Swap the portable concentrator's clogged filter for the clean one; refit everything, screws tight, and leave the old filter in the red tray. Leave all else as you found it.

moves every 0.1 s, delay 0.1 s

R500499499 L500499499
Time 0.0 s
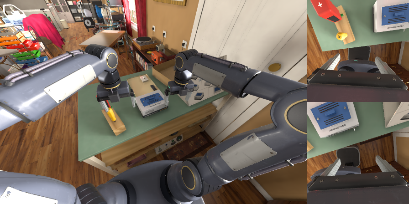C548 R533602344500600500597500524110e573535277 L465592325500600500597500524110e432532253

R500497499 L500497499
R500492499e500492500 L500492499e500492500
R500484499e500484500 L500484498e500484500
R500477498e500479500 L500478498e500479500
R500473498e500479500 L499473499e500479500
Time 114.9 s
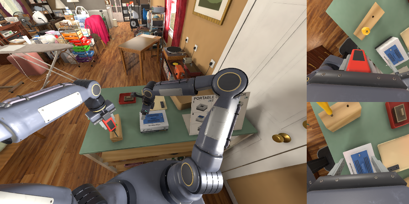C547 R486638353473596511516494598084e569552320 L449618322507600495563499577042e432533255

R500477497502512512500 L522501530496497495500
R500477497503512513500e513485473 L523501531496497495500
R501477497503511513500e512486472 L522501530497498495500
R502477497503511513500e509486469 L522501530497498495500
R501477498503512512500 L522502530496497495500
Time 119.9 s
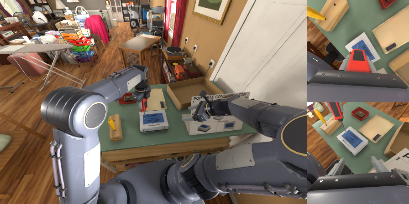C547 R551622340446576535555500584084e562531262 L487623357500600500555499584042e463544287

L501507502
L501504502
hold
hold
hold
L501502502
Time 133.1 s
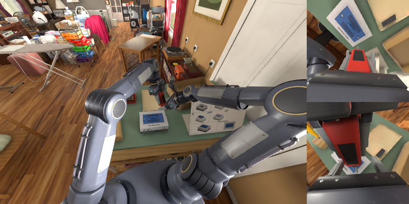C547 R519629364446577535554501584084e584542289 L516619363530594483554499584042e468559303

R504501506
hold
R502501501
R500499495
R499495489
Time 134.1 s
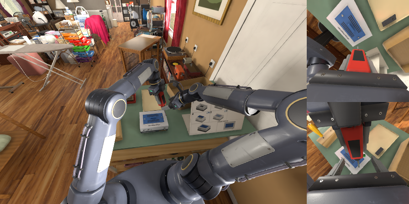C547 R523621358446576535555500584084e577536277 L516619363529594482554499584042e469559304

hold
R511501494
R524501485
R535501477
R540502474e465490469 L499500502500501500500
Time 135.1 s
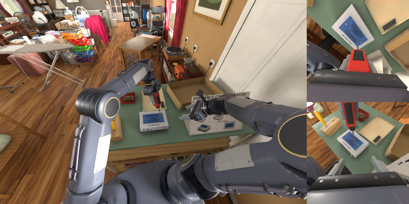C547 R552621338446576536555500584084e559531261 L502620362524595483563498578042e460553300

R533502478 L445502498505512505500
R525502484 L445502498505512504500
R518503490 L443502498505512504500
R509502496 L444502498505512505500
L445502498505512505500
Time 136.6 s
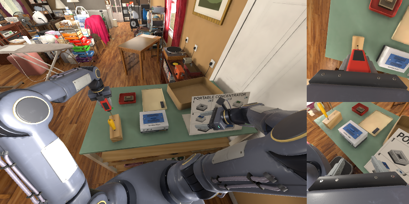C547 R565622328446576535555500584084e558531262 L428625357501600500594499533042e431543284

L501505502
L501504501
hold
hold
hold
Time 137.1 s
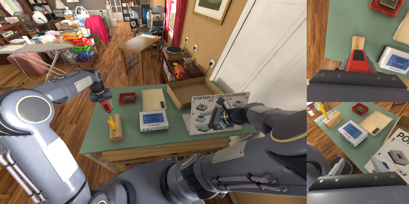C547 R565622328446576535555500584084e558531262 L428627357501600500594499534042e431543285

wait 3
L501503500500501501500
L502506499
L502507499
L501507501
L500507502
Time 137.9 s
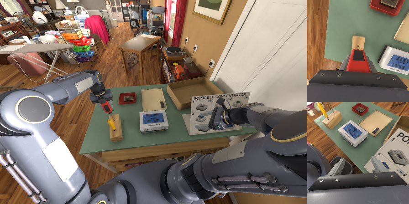C547 R565622328446576535555500584084e558531262 L429629356500600500594500533042e431543285

L501506502
L501506501
L501505501
L501503501
hold
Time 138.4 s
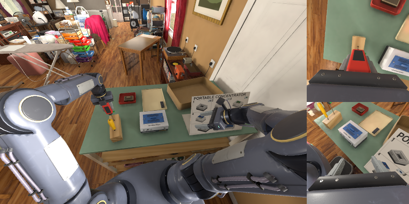C547 R565622328446576535555500584084e558531262 L428632356500600500594500533042e431544286

hold
hold
L501510502
L500521502
L500528501
L500538501
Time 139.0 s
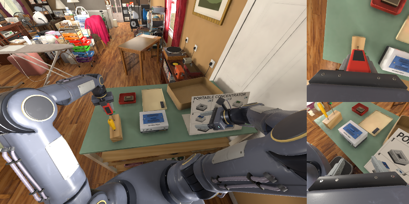C547 R565622329446576535555500584084e558531263 L428634357499600500595500532042e431545288

L499543501
L500518502
L501506501
L501504501
hold
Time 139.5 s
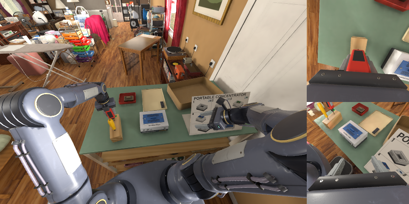C547 R565621328446576535555500584084e558531262 L428646356500600500594500533042e431548291

hold
hold
hold
L501501502500500501532
hold
hold
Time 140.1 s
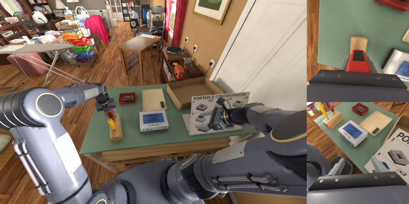C547 R565622328446576535555500584084e558531262 L429647356500600500594500533042e431548291

hold
hold
hold
hold
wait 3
L500488501
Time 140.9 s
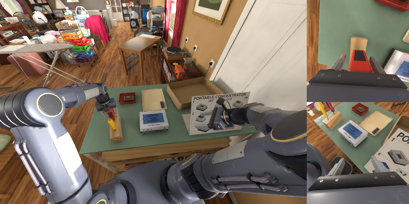C547 R565622328446576535555500584084e558531262 L428647356499600500594501533074e431548291

L500472501
L501458501
L502451501
L502454502
L501461500
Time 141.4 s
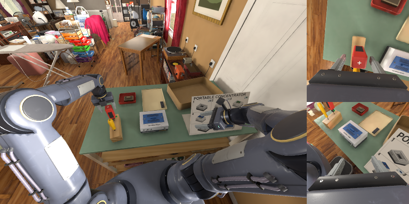C547 R565622328446576535555500584084e558531262 L428628356499600501594500533074e431542283

L502476492
L504486482
L507491469
L509491461
L507493468
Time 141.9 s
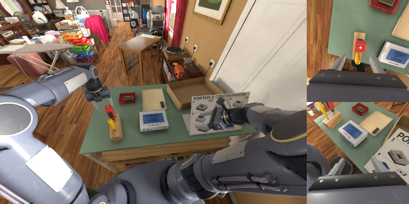C547 R565622328446576535555501584084e558531262 L430617345499600500594501533074e430537270

L505496480
L503499493
L502501499
hold
hold
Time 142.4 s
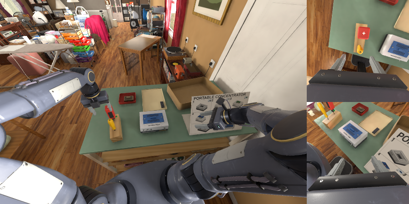C547 R565622328446576535555500584084e558531262 L432615338499600500595501533074e429535264

hold
hold
hold
hold
hold
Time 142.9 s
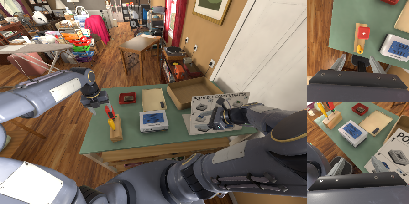C547 R565622328446576535555500584084e558531262 L432615338499600500594501533074e429535264

hold
hold
hold
hold
hold
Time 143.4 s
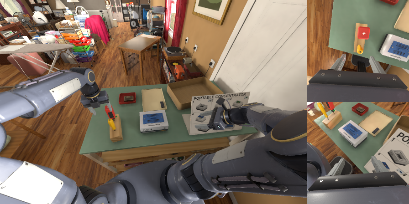C547 R565622328446576535555500584084e558531262 L432615338499600500594501533074e429535264

done
